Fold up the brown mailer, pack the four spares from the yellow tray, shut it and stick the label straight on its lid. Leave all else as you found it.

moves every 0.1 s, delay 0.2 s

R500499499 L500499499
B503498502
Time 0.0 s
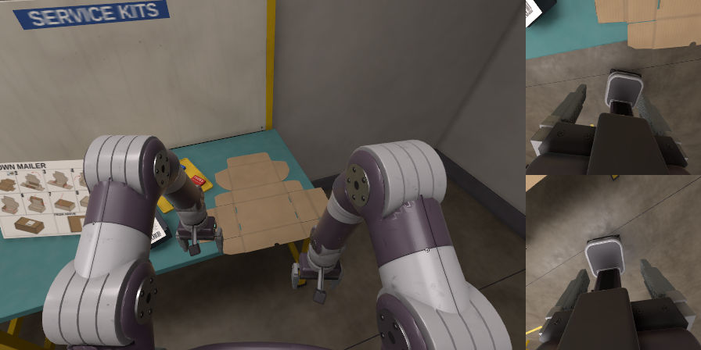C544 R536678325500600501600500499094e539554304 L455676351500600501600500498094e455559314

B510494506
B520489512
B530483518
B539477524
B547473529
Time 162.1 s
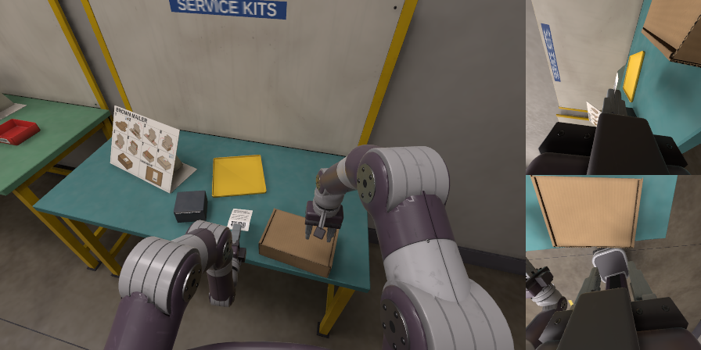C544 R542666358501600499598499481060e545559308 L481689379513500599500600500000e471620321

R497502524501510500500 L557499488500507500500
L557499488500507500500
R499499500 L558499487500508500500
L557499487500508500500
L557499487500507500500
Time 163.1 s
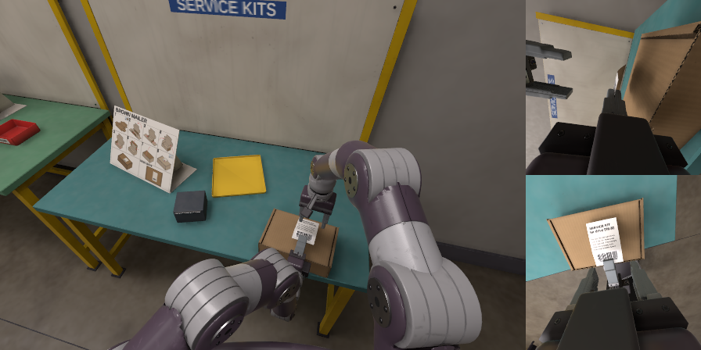C544 R541668371500600500593500464060e543567317 L535689369534500594500600500000e504622304

hold
hold
L498499499
R499498499 L497499500
hold
hold
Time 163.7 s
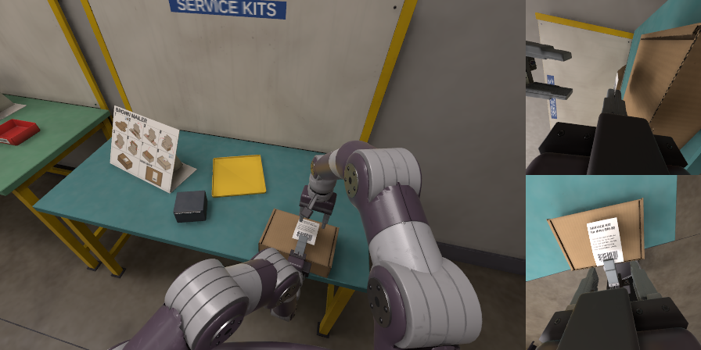C544 R541668371500600500593500464060e544567317 L535689369535500594500600500000e504622304

hold
R499499499
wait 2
R500518512500500500487 L498508500498500501500
R502537524500500500474 L496516500496500501500
R503548530 L496518501495500501500
R503547529501500500496 L498513500495500502500
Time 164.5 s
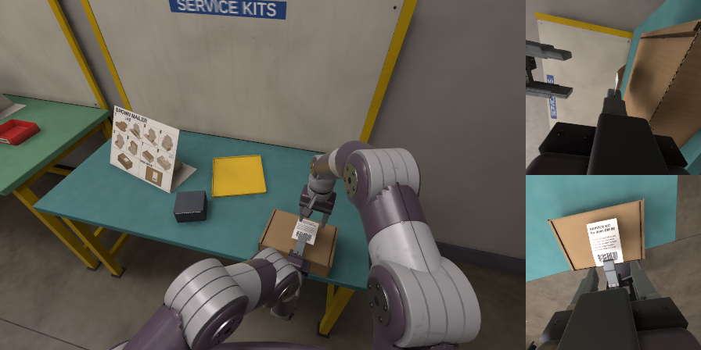C544 R541670373500600500593500465047e544570320 L534690369535501594499600499000e503623305

R503549522 L499509497496500502500
R503548515 L499507496497500501500
R501538508 L499504497498500501500
R500524503
R499510500
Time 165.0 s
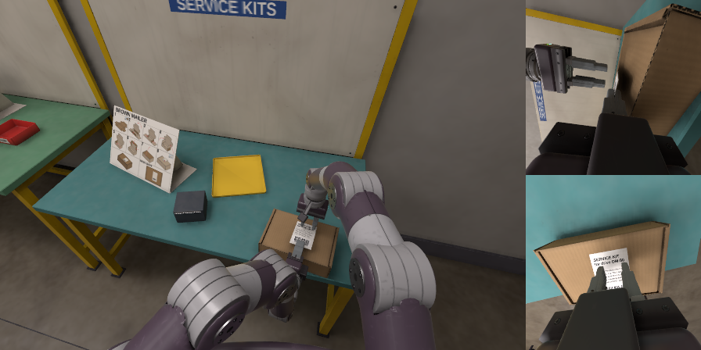C544 R543696386500600499594500465030e544595332 L533698369534509593496600491000e503625304

L499499499
R499504499500500500500
hold
L499499499500500500500
L499499499500500500510
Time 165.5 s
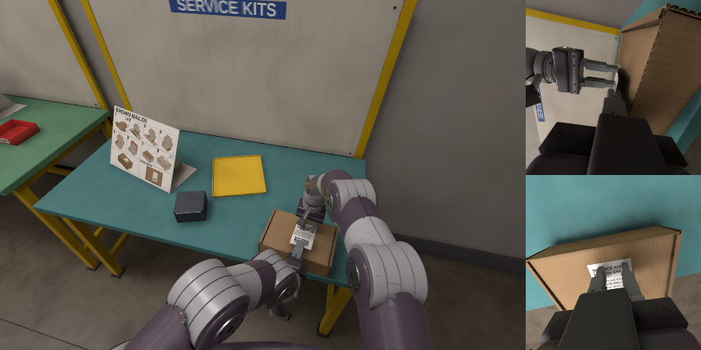C544 R543701387500600500593500464030e544600334 L533698369534511593496599490000e503625305

L499497499
L499496499
hold
L499498497
L494496486
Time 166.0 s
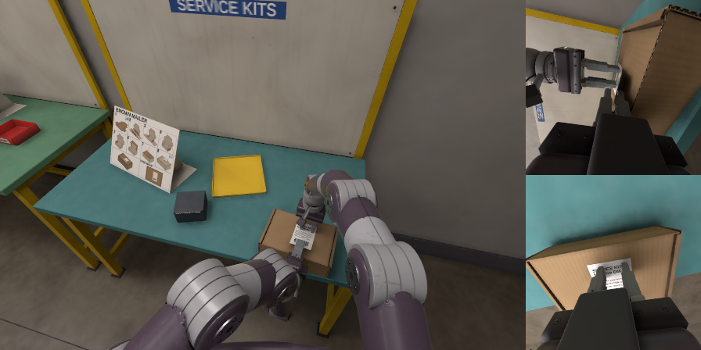C544 R543701388500600500593500464030e544600334 L533698369534511593496599490010e503624305

L487493476
L472488487
L459484506
L452482518
R499503498 L451482519
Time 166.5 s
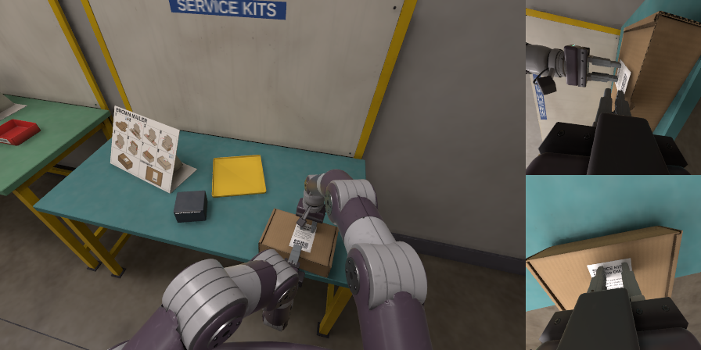C544 R543701388500600501593500464030e544600334 L528695363534511593496599490010e502620304

R498497497 L452482518
R497492493 L452481518
R493491482 L452481517
R490496471 L455482515
R492504477 L471488508
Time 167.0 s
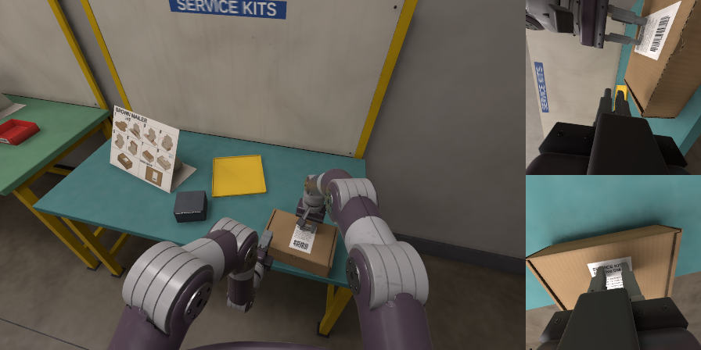C544 R542700386500600500593500465030e544598333 L503686372535511593496599490010e482610316

R496510489 L489495503
R500509497 L499499501
R501502499 L501500500
R500496497
R499491493
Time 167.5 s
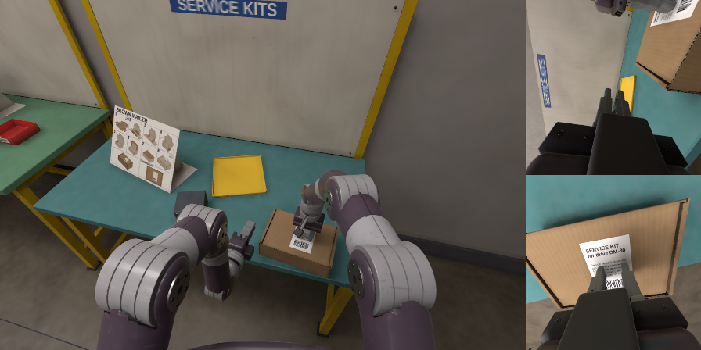C544 R539702378500600500593500465030e543594331 L491681377534511593496599490010e470606321

R494491482
R490496472
R492505477
R496511489
R499509497
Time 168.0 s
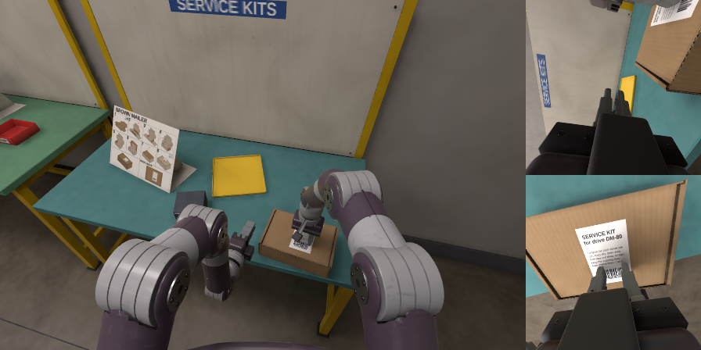C544 R537699371500600501594501465030e541588327 L491681376534511593496599490010e470606320

R500503500
R500503500500500500500
hold
hold
hold
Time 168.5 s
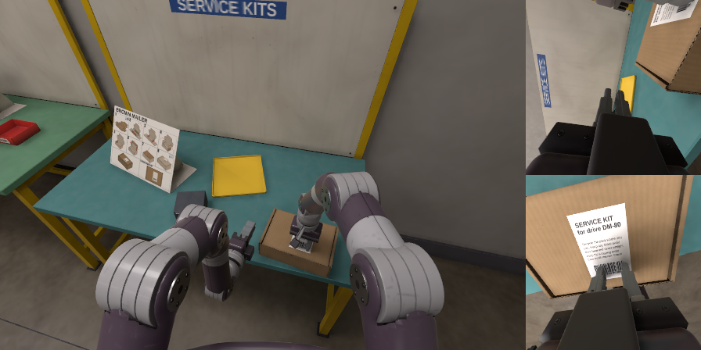C544 R536702370500600500593500465030e540589328 L491681377534511593496599490010e471606321

hold
L501499500
hold
L501500500
hold
L500499500
hold
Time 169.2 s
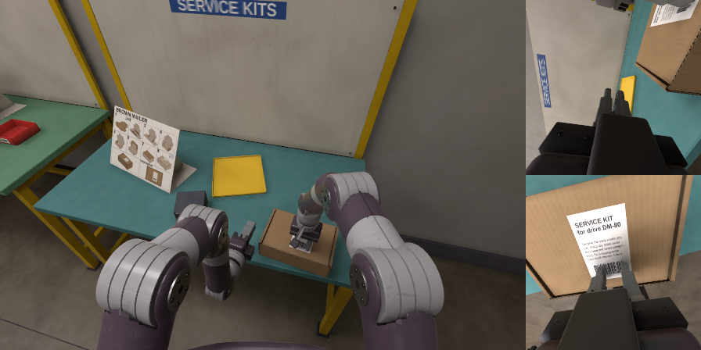C544 R536702370500600500593500465030e540590328 L491681377534511593496599490010e471606321

R500492500 L500499500500500500540
R501474500
R504457497 L500499499
R509452493
R515454489500500500531
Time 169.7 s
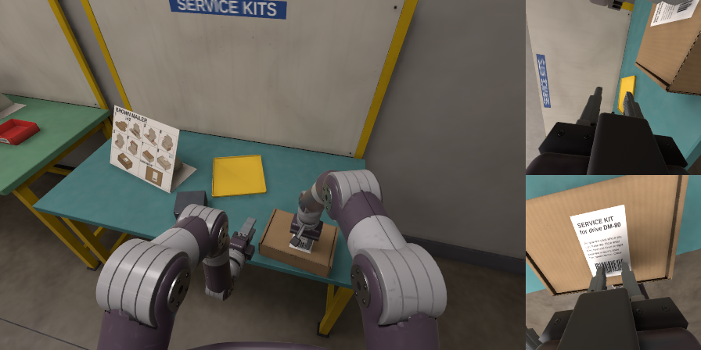C544 R536698369500600500594500465030e540586326 L491681377534511593496599490050e471606320

R519457487
R522459485499500500540
R523459485499500500520
R519468488
R510483493
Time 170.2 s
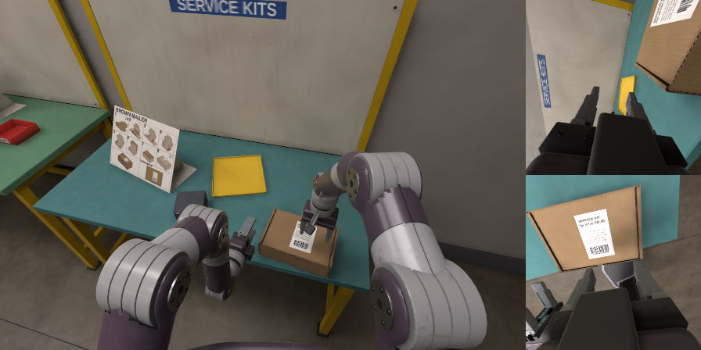C544 R545673363500600501593501464080e547564313 L491681377534511593496599490050e471606320

hold
hold
hold
hold
hold
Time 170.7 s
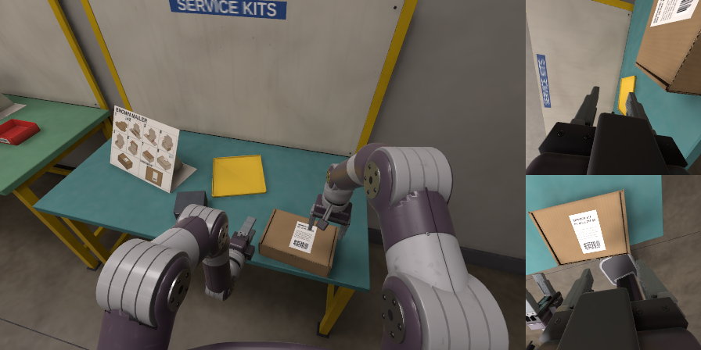C544 R549667361500600500593500464080e548561311 L491681377534511593496599490050e471606320

L500499497
hold
hold
L499499499
hold
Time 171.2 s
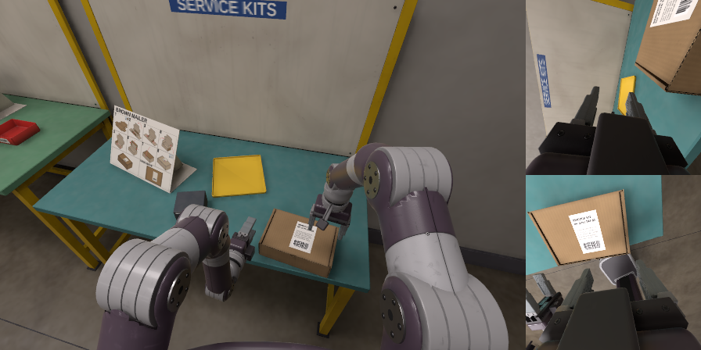C544 R549667361500600500593500464080e548561311 L491681376534511593496599490050e471606320

hold
hold
hold
hold
hold
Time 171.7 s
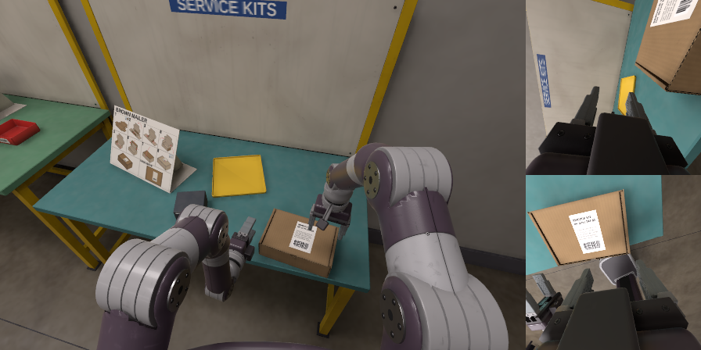C544 R549667361500600500593500464080e548561311 L491681376534511593496599490050e471606320

hold
hold
hold
hold
hold
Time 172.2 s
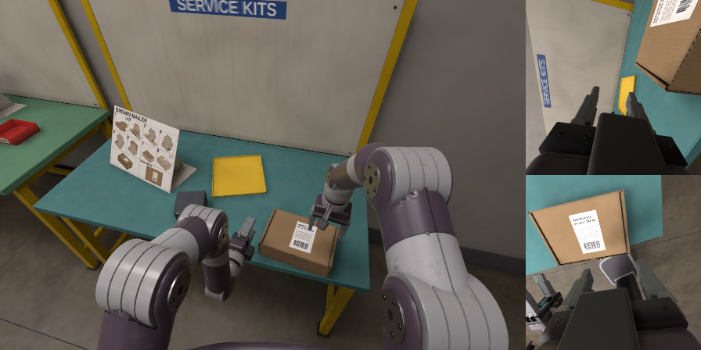C544 R549667361500600500593500464080e548561311 L491681376534511593496599490050e471606320

done
